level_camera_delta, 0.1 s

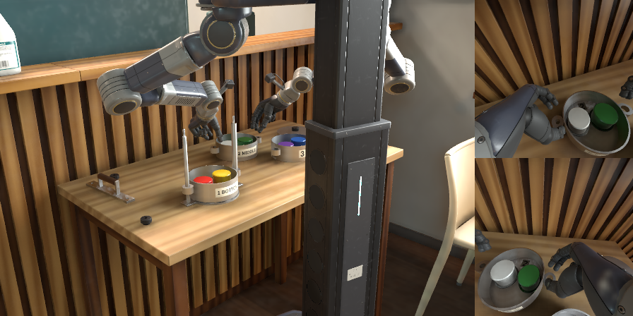R 59 498 1676, -43 88 -19, -40 0 92, 22, tips 15 28 124, 24 66 126, 7 65 125, -10 40 66, -22 39 60. L -91 496 1579, 33 88 33, 69 1 -73, 44, tips 15 -17 124, 24 -76 125, 6 -76 125, -10 -40 66, -22 -39 59. Base. Camera 579, -1 34 94, 100 2 0

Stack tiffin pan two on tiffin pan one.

R499520500500500500522t500489501i500511500m500511501r500500500l500500500 L500520499500500499501t500500500r500500500l500500500 B500500500
